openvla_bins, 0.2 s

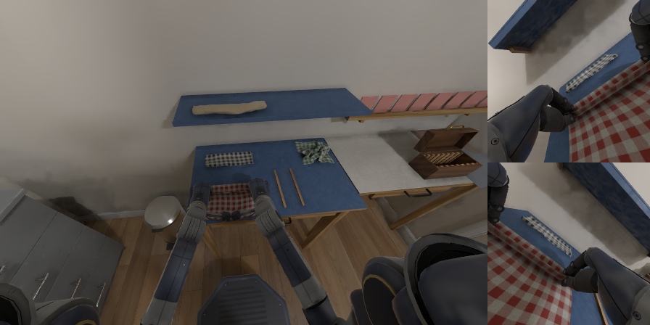R 41 121 718, -5 23 97, -12 -97 23, 0, tips 15 41 126, 24 50 126, 8 51 127, -10 43 56, -22 42 51. L -154 135 705, -4 23 97, 6 97 -23, 0, tips 15 -43 124, 24 -53 126, 4 -49 126, -10 -43 56, -22 -42 51. Base. Head -6 49. Camera 1443, 0 -66 -75

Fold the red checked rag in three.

128 130 126 102 131 126 64 127 106 130 129 146 130 128 145 130 128 127 132 128 127 132 129 130 126 102 131 126 68 127 148 131 129 114 129 129 111 130 128 129 131 128 129 130 128 128 128 128 128
